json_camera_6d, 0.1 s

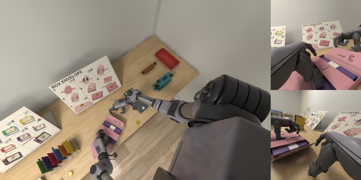R -143 175 931, -29 73 62, -95 -13 -28, 37, tips 15 11 115, 24 82 116, 5 43 74, -11 40 66, -27 38 59. L -215 317 881, 12 -34 93, 67 72 17, 37, tips 15 -11 114, 24 -82 115, 5 -43 74, -11 -40 66, -27 -38 60. Base. Camera 1768, 0 -38 -93
{"right": {"position": [-0.143, 0.175, 0.931], "rotation": [0.124, 0.674, -0.728, -0.949, -0.134, -0.285], "gripper": 0.037, "thumb": [0.015, 0.011, 0.115], "index": [0.024, 0.082, 0.116], "middle": [0.005, 0.043, 0.074], "ring": [-0.011, 0.040, 0.066], "little": [-0.027, 0.038, 0.059]}, "left": {"position": [-0.215, 0.317, 0.881], "rotation": [0.729, -0.610, -0.311, 0.674, 0.718, 0.173], "gripper": 0.037, "thumb": [0.015, -0.011, 0.114], "index": [0.024, -0.082, 0.115], "middle": [0.005, -0.043, 0.074], "ring": [-0.011, -0.040, 0.066], "little": [-0.027, -0.038, 0.060]}, "base": [0.000, 0.000, 0.000]}

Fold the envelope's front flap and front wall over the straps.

{"right": {"position": [-0.146, 0.187, 0.947], "rotation": [0.075, 0.679, -0.730, -0.971, -0.119, -0.210], "gripper": 0.036, "thumb": [0.016, 0.011, 0.115], "index": [0.024, 0.082, 0.116], "middle": [0.005, 0.043, 0.073], "ring": [-0.011, 0.040, 0.066], "little": [-0.027, 0.037, 0.059]}, "left": {"position": [-0.213, 0.320, 0.883], "rotation": [0.734, -0.605, -0.308, 0.669, 0.721, 0.179], "gripper": 0.042, "thumb": [0.010, -0.006, 0.113], "index": [0.024, -0.082, 0.115], "middle": [0.005, -0.043, 0.075], "ring": [-0.011, -0.040, 0.066], "little": [-0.027, -0.038, 0.060]}, "base": [0.000, 0.000, 0.000]}
